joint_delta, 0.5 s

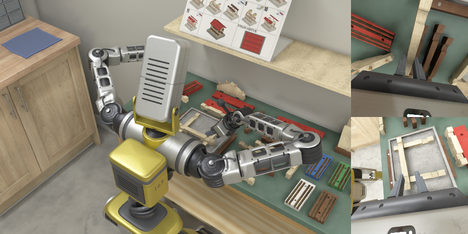R joints 109 49 -111 130 -71 36 -19, 330 -23 78, 0 67 -74, 100 -1 0, 29. L joints 117 57 -118 98 -76 84 -56, 453 309 70, 0 0 -100, -100 4 0, 17. Torso joints 330. Base. Camera -650 -665 1198, 57 48 -66, 62 -79 -4

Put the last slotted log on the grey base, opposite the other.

R601517459420527785445500 L504369517587534446707483 B500500500
